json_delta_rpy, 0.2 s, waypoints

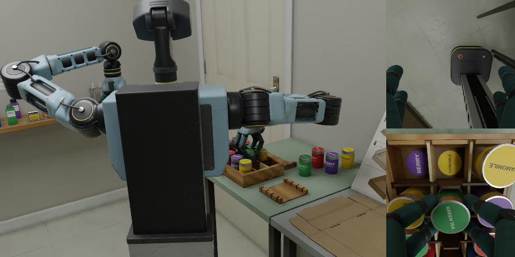R 415 -250 88, -2 1 -100, -50 87 2, 29, tips 19 -23 131, 19 22 131, -19 22 131, -19 -22 131. L 346 222 293, 0 0 -100, 0 -100 0, 112, tips 19 66 131, 19 -66 131, -19 -66 131, -19 66 131. Base. Camera -956 -129 649, 95 6 -31, 4 -100 -7

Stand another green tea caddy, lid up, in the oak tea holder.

{"right": {"position": {"x": -0.3, "y": 0.4, "z": -9.6}, "rotation": {"roll": 0.0, "pitch": -0.3, "yaw": 0.0}, "grip": 0.12, "thumb": {"thumb_x": 0.0, "thumb_y": 2.0, "thumb_z": -1.0}, "index": {"index_x": 0.0, "index_y": -3.0, "index_z": -1.0}, "middle": {"middle_x": 0.0, "middle_y": -3.0, "middle_z": -1.0}, "ring": {"ring_x": 0.0, "ring_y": 3.0, "ring_z": -1.0}}, "left": {"position": {"x": -0.3, "y": 0.1, "z": 0.1}, "rotation": {"roll": 0.0, "pitch": 0.1, "yaw": 0.0}}, "base": {"forward": 0.3, "left": 0.0, "turn_left": 0.0}}
